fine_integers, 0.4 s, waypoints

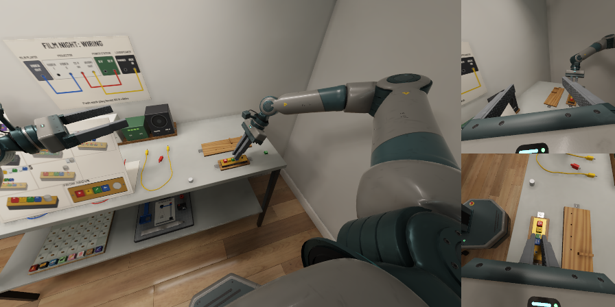R 574 -286 53, 9 50 -86, 99 -16 0, 16. L 680 100 298, 35 -93 -7, -93 -36 3, 128. Camera 129 -37 550, 65 -32 -69, -44 -90 0
57446,-28625,5348,-20873,-17749,-5754,1553,67990,10021,29849,15426,-10305,14051,12800

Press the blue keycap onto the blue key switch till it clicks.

57455,-28731,4572,-20867,-17751,-5758,0,68002,10037,29842,15418,-10303,14057,12800
